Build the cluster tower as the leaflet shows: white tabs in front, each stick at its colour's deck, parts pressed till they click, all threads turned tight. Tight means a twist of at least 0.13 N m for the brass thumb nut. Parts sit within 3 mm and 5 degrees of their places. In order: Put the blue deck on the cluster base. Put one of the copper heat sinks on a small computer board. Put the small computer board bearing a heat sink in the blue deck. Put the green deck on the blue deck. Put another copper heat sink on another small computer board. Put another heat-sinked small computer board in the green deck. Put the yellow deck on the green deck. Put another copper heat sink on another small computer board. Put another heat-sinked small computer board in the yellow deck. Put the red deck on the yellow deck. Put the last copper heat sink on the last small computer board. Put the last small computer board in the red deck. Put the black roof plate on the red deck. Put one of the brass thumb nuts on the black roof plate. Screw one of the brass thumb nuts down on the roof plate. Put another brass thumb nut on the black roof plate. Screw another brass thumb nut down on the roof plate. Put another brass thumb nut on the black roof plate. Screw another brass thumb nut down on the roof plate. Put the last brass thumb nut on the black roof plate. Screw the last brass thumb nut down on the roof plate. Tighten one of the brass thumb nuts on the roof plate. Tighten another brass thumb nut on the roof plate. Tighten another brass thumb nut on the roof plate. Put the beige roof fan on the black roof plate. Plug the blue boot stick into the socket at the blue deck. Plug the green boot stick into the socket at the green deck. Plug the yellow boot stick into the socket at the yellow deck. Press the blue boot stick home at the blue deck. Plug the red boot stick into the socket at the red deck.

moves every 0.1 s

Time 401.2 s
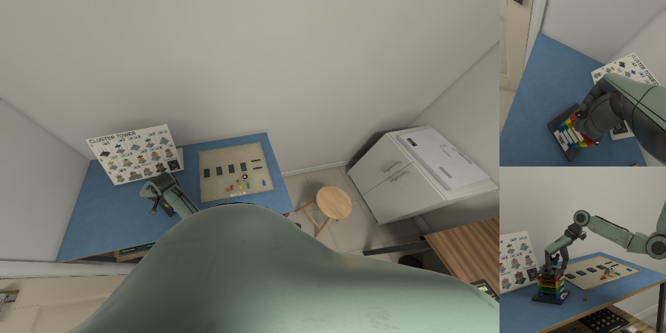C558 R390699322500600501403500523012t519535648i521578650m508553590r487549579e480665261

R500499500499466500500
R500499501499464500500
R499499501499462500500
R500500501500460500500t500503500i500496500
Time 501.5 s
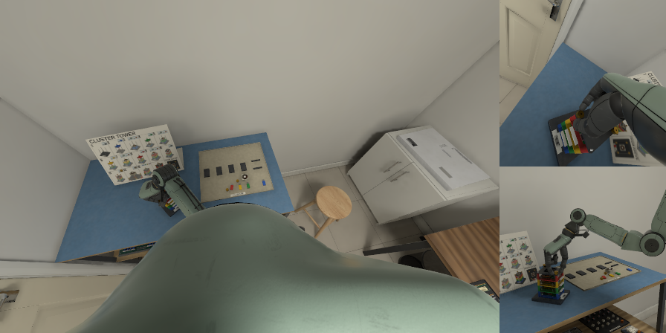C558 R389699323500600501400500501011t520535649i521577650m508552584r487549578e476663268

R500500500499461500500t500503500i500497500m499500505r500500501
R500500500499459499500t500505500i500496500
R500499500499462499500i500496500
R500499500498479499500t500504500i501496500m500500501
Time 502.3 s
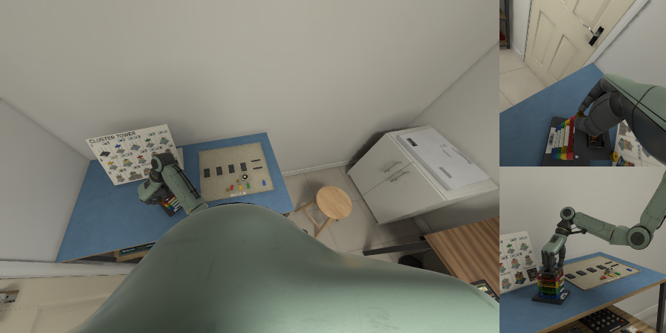C558 R389699322500600500408500460004t519539648i521572650m508552589r487549579e470659276

R501500500500539500500t502514496i502488496m500500496
R500500500500539500500i502487496m500500496r500500496
R500500500501537500500m500500496r500500497
R500499500501534500500m500500496r500500497
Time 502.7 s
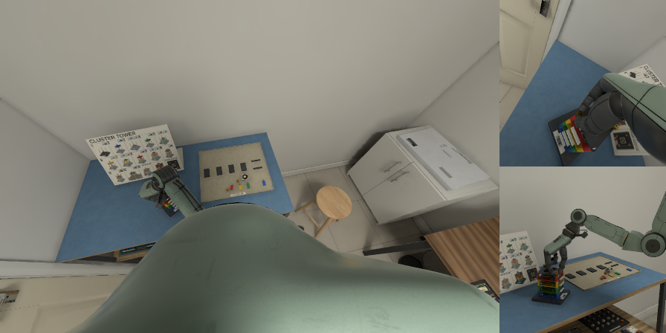C558 R389699322501600499401501517002t519541648i521572650m508552584r487549574e478664264

R500499499501533500500m500500496r500501497
R500500500501533501500
R500500500501532501500t503513496m500500496r500501497
R500500499501532500500
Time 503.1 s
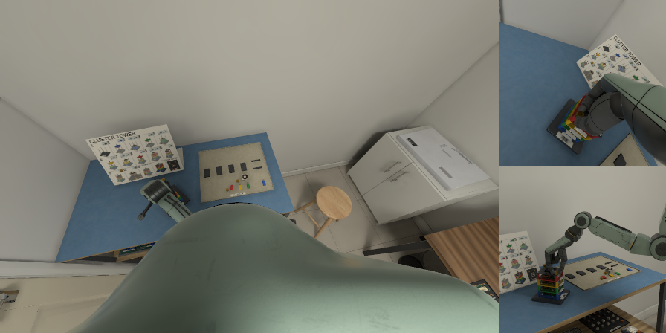C558 R389699322500600499422500562003t519541648i521572650m508553579r487550571e481666257

R500500500501532499500m500501497r500501497
R500500500500532499500
R500500500500533499500
R500500500500534499500
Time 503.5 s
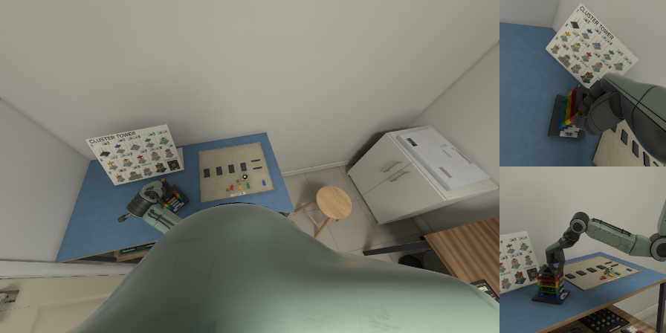C558 R389699323500600500461500592003t520540648i521572650m508554576r487551568e478665256

R500500500500536500500
R499500500500538500500
R499500500500540499500
R499500500500541499500
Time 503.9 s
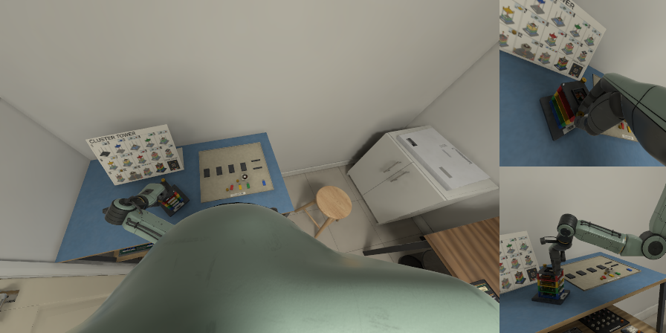C558 R389699323499600500517500599003t520540648i521572650m508554576r487551568e466662258

Rt501507498i501494498
R499500500499488499500t501500500i500501500
R500500500499465499500t501499500
R501500500499460499500
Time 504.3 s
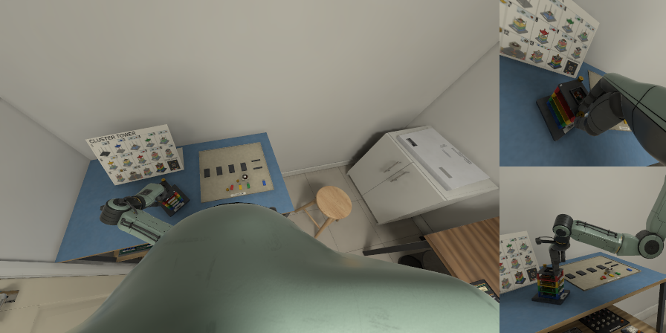C558 R389699322500600500520500598005t519539648i521573650m508554576r487551568e467662258

R501500500500461500500t500499500i500500499
R500500500500462501500i500501500
R500501500500465501500t500497500i500503500
R501500500500467500500
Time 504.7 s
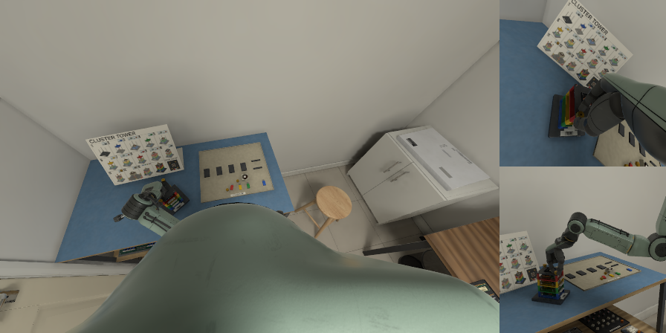C558 R389699322501600500458500591008t520537649i521574650m508554576r487551568e478665256

R501500500500467500500
R500500500499467501500m500500502r500499503
R500500500499468501500i499501500r500499506
R500500500500468501500m500497505r500499506
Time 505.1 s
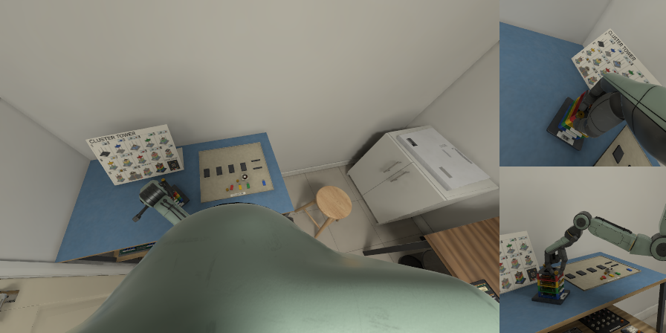C558 R389699322501600500420501560011t520536648i521577650m508553578r487550571e481666257

R500500500500468501500m500499508r500499506
R500500501499467500500
R500500501499467500500m500501505r500499504
R500499501499465500500
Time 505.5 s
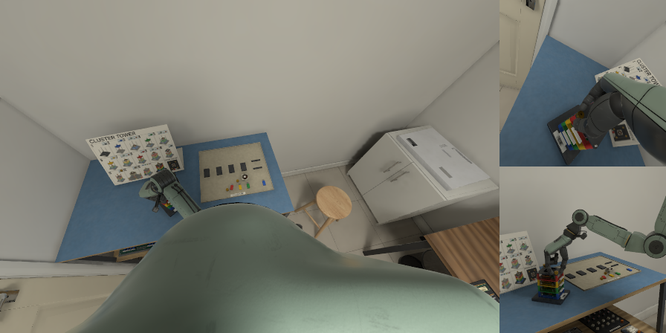C558 R389699322501600501401500515010t520535648i521577650m508552586r487549577e478664264

R500500500499463500500m500500503r500500502
R500500500499461500500t499501500i500499500m500501503r500500502
R500500500499459500500t500504500i501496500r500500501
R500499501499458500500
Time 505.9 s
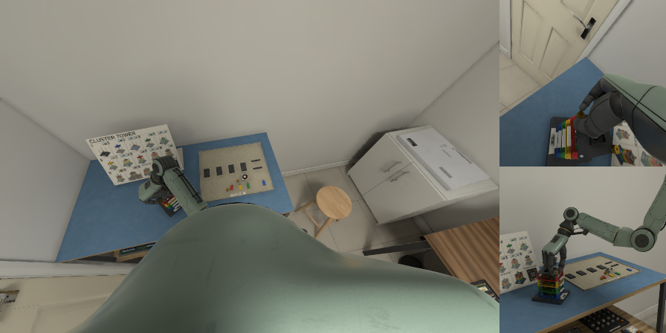C558 R389699322500600501410500457009t520537648i521576650m508553589r487548580e470659276

R500499501499470500500t500504500i500496500m500500501
Rt500501500i500496500
R500500499499511499500i500499500
R501500499500530499500t500505498i501495498m500500498r500500499
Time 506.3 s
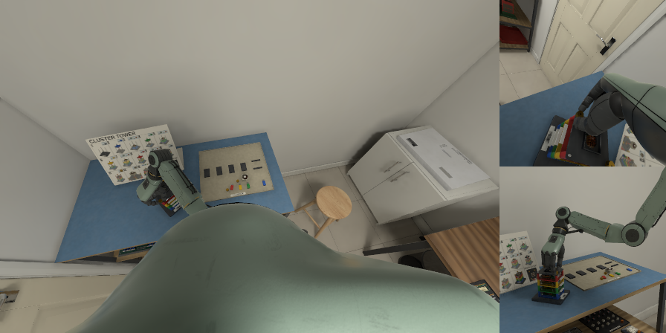C558 R389699322500600500419500441005t520538649i521573650m508553590r487548580e466656281

R501500500500540500500t501511497i502491497m500499496r500500496
R501500500500541501500t502514496i502488496
R500499500501539501500m500500496r500500496
R500499500501537500500i501487496m500500496r500500497
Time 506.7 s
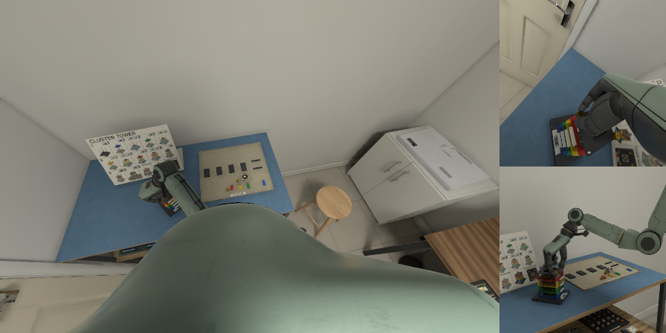C558 R389699322501600500400501496002t518541648i522572650m508552585r487548575e476663268

R500499500501535500500m500500496r500500497
R500499500501534501500m500500496r500501497
R500499500501533501500
R500499500501532500500t504512496i502488496m500500496r500501497
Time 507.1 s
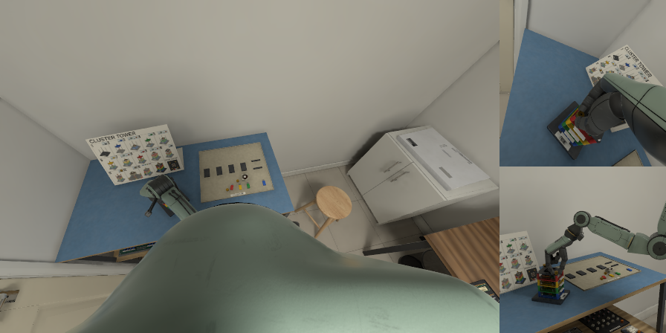C558 R389699322500600499412500547003t518540648i521572650m508552580r487549572e481665259

R500500500501532500500
R500500500501532500500m500501497r500501497
R500499500500532500500
R500499500500533500500
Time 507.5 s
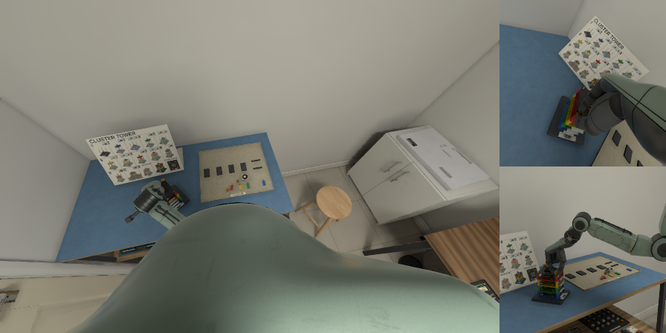C558 R389699323500600500444500583003t519540648i522571650m508553577r487550568e480666256

R500500500500533499500m500501499r500502499
R500500499500535499500
R500500499500537499500
R500500500500539499500
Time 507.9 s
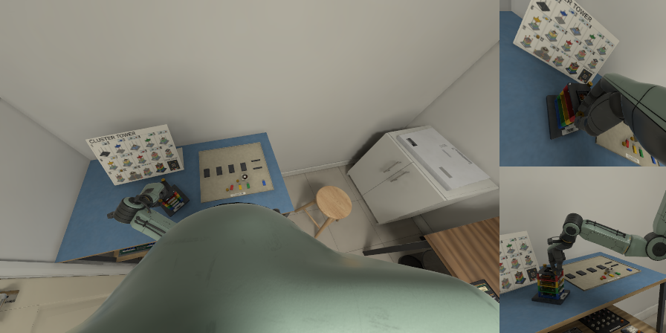C558 R389699322500600500494500600004t519540648i522571650m508554576r487552567e471664257

R500500500500541499500
R499500500500539499500
R499499500499524499500
R500499500499508499500
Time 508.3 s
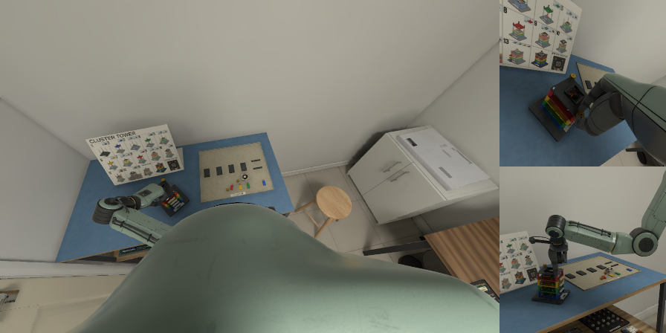C558 R390699322500600501544499590004t519540648i522571649m508554576r487552567e458658261

hold
hold
Rt503510498i501492498
Rt501503499i501497499
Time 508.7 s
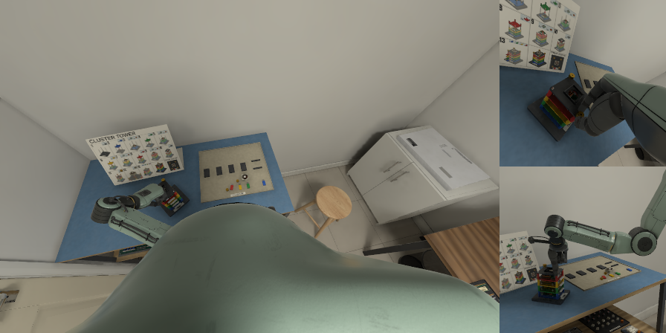C558 R389699322501600500545499589004t519540648i522571650m508554576r487552567e457658261

Rt499500500i500500499
Rt500499500i500501500
Rt500499500
Ri500501500
Rt500498500i499501500
hold
R500500500500497500500i500501500m500500501r500500501
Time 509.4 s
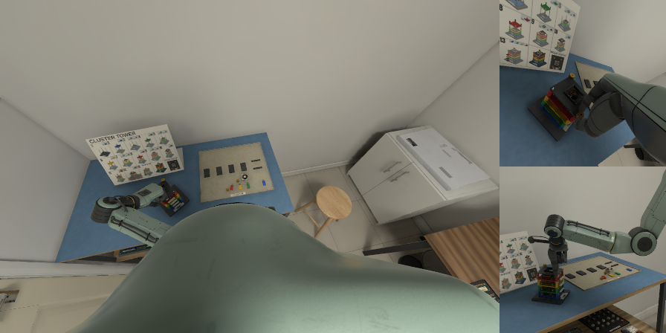C558 R389699322501600500545500589009t518537648i521574650m508554576r487552567e457658261

R500500500500482500500t501499500i500502500m500501504r500498505
R500500500500466500500t501499500i500502500m500498508r500499506
R501500499500460501500m500498509r500499506
R502500499500461501500i499501500m500498505r500498505
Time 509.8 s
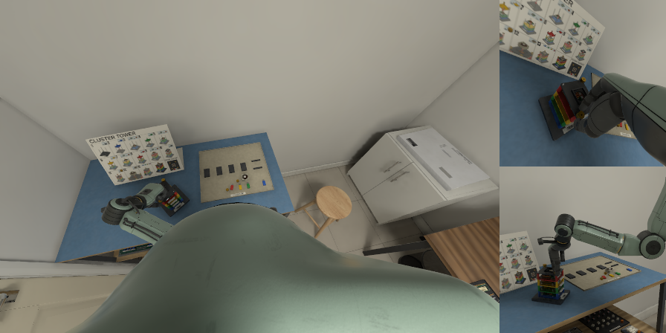C558 R389699322501600500505500600010t519536648i521576650m508552584r487551573e468662258

R501500500500462501500m500500503r500498504
R500500500500464501500m499500502
R500500501500467501500
R500500500500468501500m500500502r500500502
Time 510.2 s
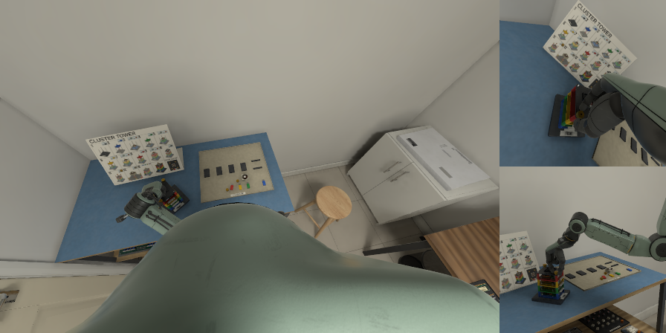C558 R389699322501600500452500588010t519536648i521577650m508552587r487549577e478665256

R500500500500468500500
R500500500500468500500
R500500500500468501500
R500500501499468501500m500500501
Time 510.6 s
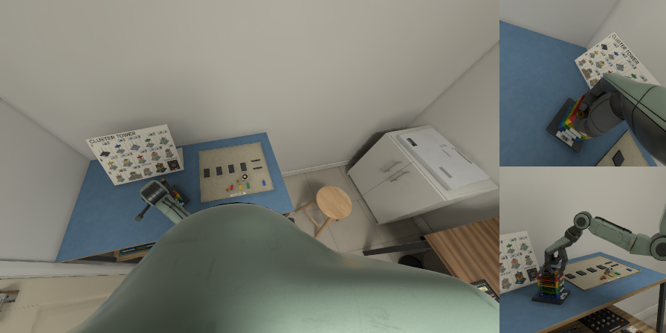C558 R389699322501600501416500555010t519536648i521577650m508552588r487549579e481666258

R500500501499468500500
R500500500499467500500t500499500
R500500500499466501500
R500500501499465500500
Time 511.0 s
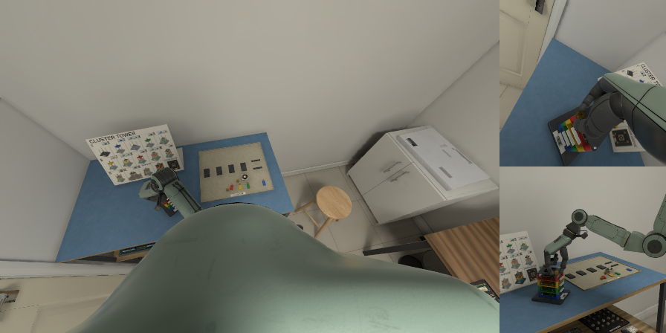C558 R389699322500600500400500508011t519535648i521577650m508552589r487549579e478664265

R500499501499463500500r500500501
R500499501499460500500t500503500i500498500
R500500500499458499500t500504500i500496500
R500500500499462499500
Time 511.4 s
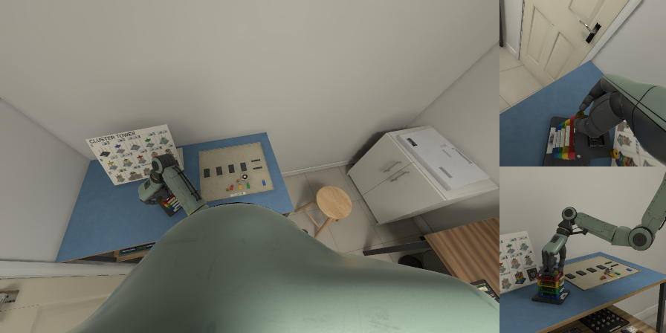C558 R389699322500600501413500450008t519537648i521575650m508552589r487549580e468658278

R500499500499479500500t500503500i500496500
R500499500499500500500t500503500i500496500
R501500499500521499500t500499500i500499500
R501500499500536499500t501504499i501495499r500500499
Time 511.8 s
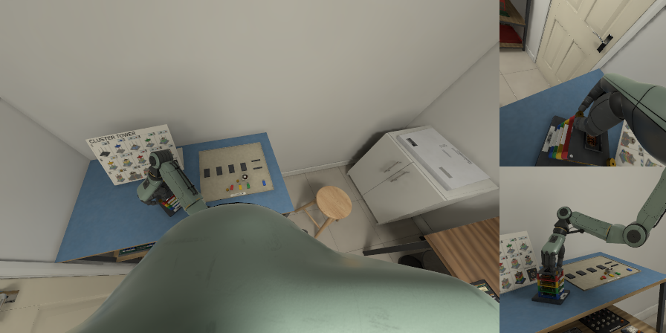C558 R389699322501600500416501446005t519539649i521573650m508552589r487549580e468657279

R501500500500541500500t501509497i501490496m500500497r500500496
R501500500500540501500t501513496i502487495m500500496
R500500500501538501500r500500496
R500499500501536500500t502512497i502487496m500500496r500500497
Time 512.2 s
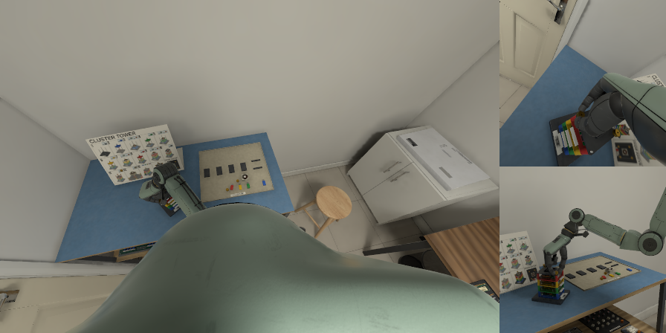C558 R389699322500600499400500504003t519540648i521571649m508552585r487549576e477663266

R501499500501534500500m500500496r500500497
R500499500501533500500m500500496r500500497
R500499500501533500500m500500496r500501497
R500499500501532500500
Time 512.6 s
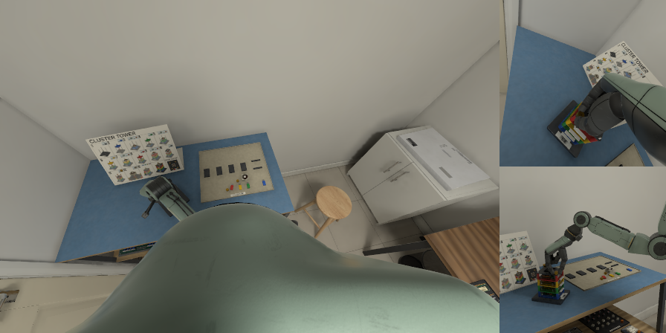C558 R389699322501600500415501553003t519540648i521572650m508552581r487549572e481665258

R501500500501531500500m500500496r500501497
R501500500500532500500
R500500500500533500500m500501498r500501497
R500500500501533500500
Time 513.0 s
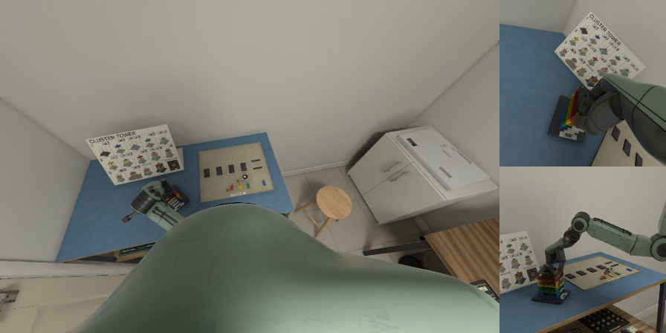C558 R389699322500600499450500586003t519540648i521572650m509553577r487550569e479665256

R500500500501534500500
R500500500500536499500
R500500500499538499500
R500500500500539500500
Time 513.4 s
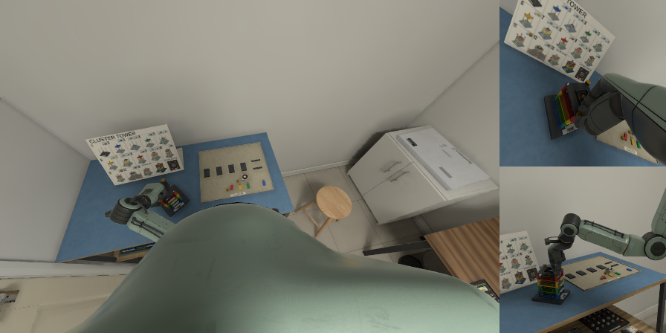C558 R389699322500600500502500600003t519540648i521571650m509553576r487551567e469663258

R500500500500541499500
R500499500500533499500
R500499500500515499500
hold
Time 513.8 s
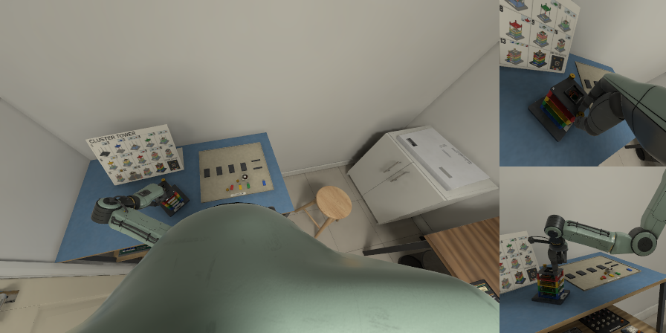C558 R390699322500600501546499589003t519540648i521571650m509553576r487551567e458658261

R501499500499500500500t502510497i502490497m500501499r500501500
Rt502506498i501494498
Rt501504499i500495499
Rt501503499i500498499
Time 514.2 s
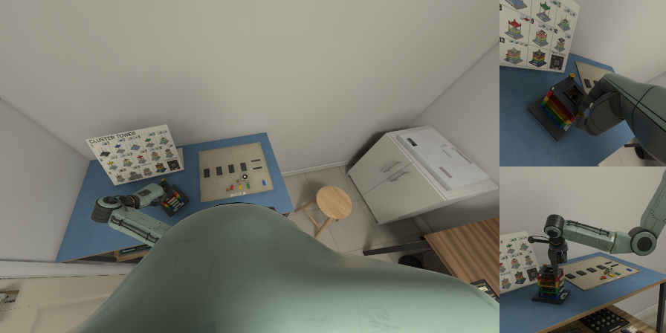C558 R389699322500600500546500589005t519539648i521572650m509554576r487552567e457658261

Rt500501500i500499500m500499501r500499500
R501500499t500501500i501500500
Rt500499500i500501500
hold
R500500500t500499500i499501500
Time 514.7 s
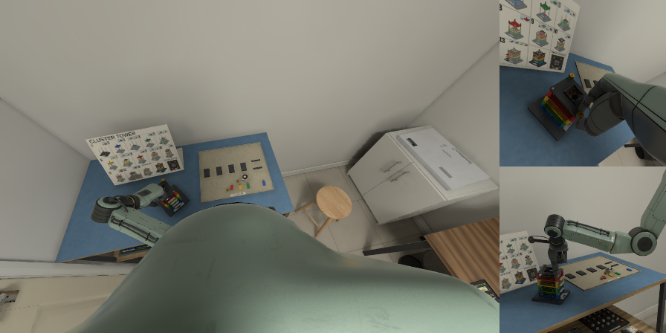C558 R389699322500600500545500589007t519538648i521574650m509553577r487551567e457658261

Rt500498500i499503500
Rt500498500
hold
hold
R500500500500491500500
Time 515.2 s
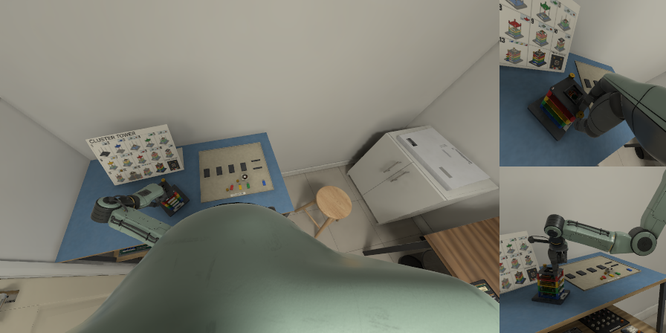C558 R389699322500600500544500590010t519536648i521576650m509553577r487551567e457658261

R500500500500474500500i500499500
R501500500500462500500i501500500m500500502r500499503
R501500500500460501500
R501500500500461501500m500500502
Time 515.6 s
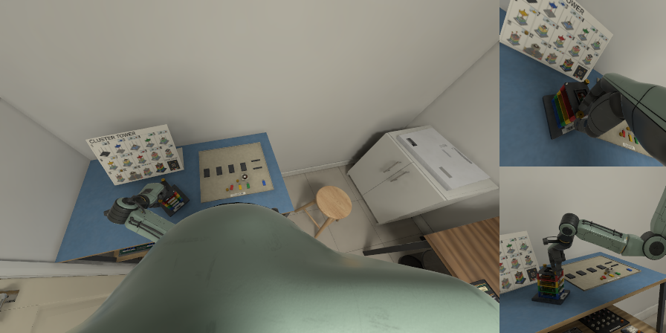C558 R389699323501600500491501600010t519536648i522576650m509553578r487550570e469663258

R500500500500463501500t501502500i500497500m499499512r500498510
R499500500500466501500t501504500i500496500
R500500500500467501500t500504500
R500500500500473501500t500504500i499500500
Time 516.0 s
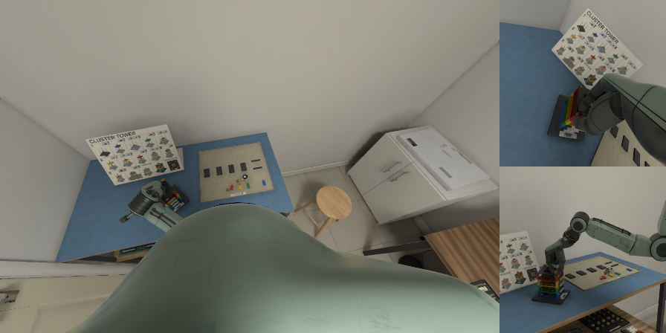C558 R389699322501600500444501583005t520539649i521574650m508552590r487548579e479665256

Rt500501499i500498499
R500500500500504501500t500506498i501492498m500500497r500501498
R500500500500520500500t501510497i502487496m500499496r500500496
R500500500500529500500t501512497i502486496
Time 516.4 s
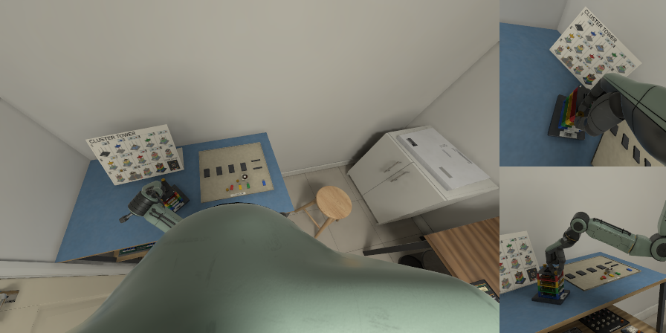C558 R389699322500600500455500589003t519540648i521572650m508552587r487548577e479665256

R500500500500533500500m500500496r500500496
R500500500500535500500m500500496r500500497
R500500500500537499500m500500496r500500497
R500500499500539499500t503512496m500500496r500501497
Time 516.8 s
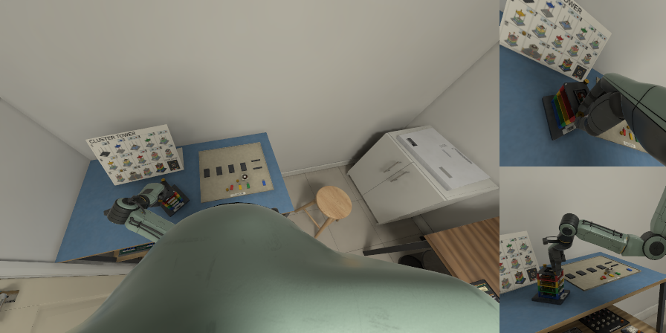C558 R389699323500600500508500600002t518540648i522571650m508552582r487548573e469663258

R500500499500541499500
R500500500500534499500m500500496r500501497
R500500500500517499500
Rt504512497m500501497r500501497
